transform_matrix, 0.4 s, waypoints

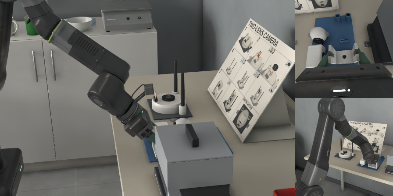R 618 -123 42, 68 4 -73, 6 -100 0, 70. Camera 493 -1344 698, 6 92 -39, 100 -8 -3
matrix: 0.726 0.062 0.685 0.618 0.047 -0.998 0.041 -0.123 0.686 0.003 -0.728 0.042; gripper: 0.070

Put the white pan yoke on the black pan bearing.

matrix: 0.727 0.062 0.684 0.621 0.045 -0.998 0.043 -0.105 0.685 0.000 -0.729 0.099; gripper: 0.060
